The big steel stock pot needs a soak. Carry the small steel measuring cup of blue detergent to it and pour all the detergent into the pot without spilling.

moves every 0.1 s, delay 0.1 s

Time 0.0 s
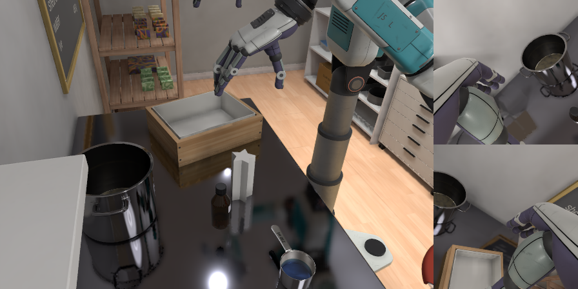C535 R501553490500600500401500488093t515490622i521603619m504605623r487605619l472601598e522506576 L517567393500600500599500512093t515510622i521397619m504395623r487394619l472399598e608565385

hold
L502503499500499500500
L505508497500498500500
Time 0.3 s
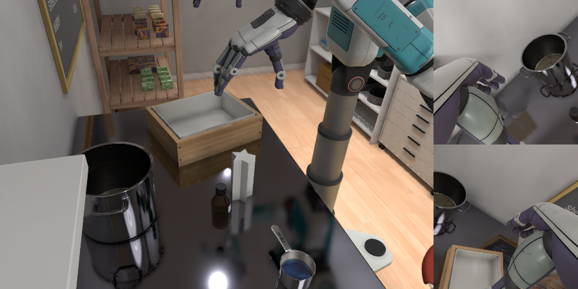C535 R501553490500600500401500488093t515490622i521603619m504605623r487605619l472601598e522506576 L517567393500600500599500512093t515510622i521397619m504395623r487394619l472399598e608565385

R501499500 L509516494501497501500
L514525490502494501500
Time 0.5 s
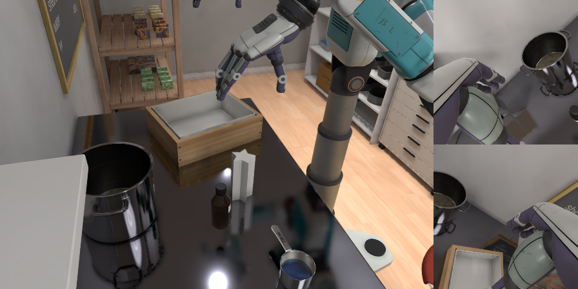C535 R501553490500600500401500488093t515490622i521603619m504605623r487605619l472601598e521507576 L518570392500600500599500514093t515510622i521397619m504395623r487394619l472399598e609567386

L519534486503490502500
L522539484504488502500
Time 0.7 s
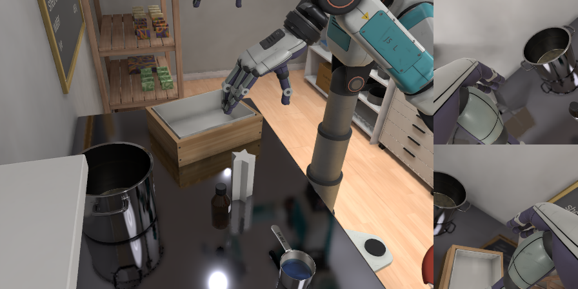C535 R501553490500600500401500488093t515490622i521603619m504605623r487605619l472601598e522506576 L522576390498600502598501519093t515510622i521397619m504395623r487394619l472398598e611575389

L524542483504486502500
L523542484504484503500
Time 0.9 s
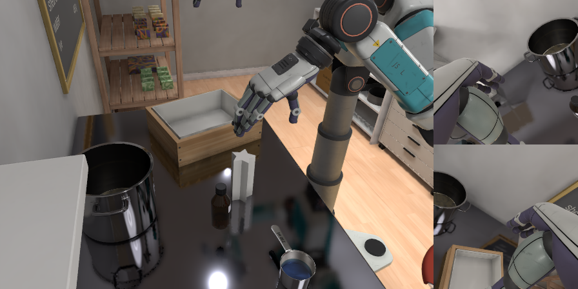C535 R501553490500600500401500488093t515490622i521603619m504605623r487605619l472601598e522506576 L527585386496600506596502529093t515510622i521397619m504395623r487394619l472398598e616585394

L522541484504483503500
L521539485504483502500
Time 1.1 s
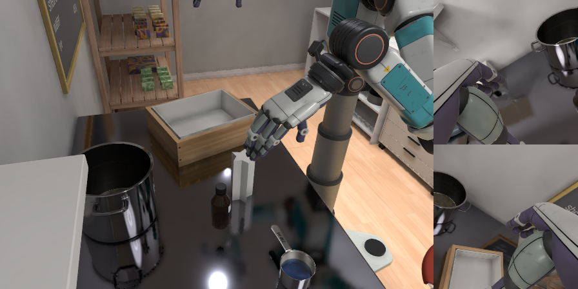C535 R501553490500600500401500488093t515490622i521603619m504605623r487605619l472601598e522506576 L532595383492599508591504541093t515510622i521397619m504395623r487394619l472398598e622594401

L521539486504483502500
L520539486504483503500
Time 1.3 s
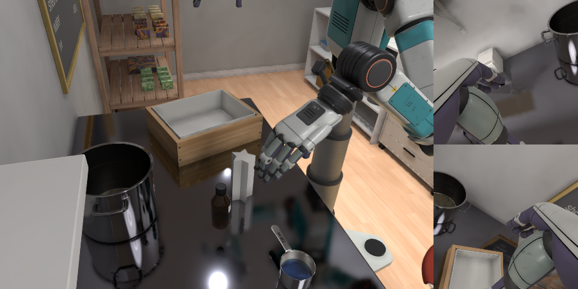C535 R501553490500600500401500488093t515490622i521603619m504605623r487605619l472601598e522506576 L536603379489599510585504553093t515510622i521397619m504395623r487394619l472398598e627600407

L520540486505484503500
L520540485505484503500
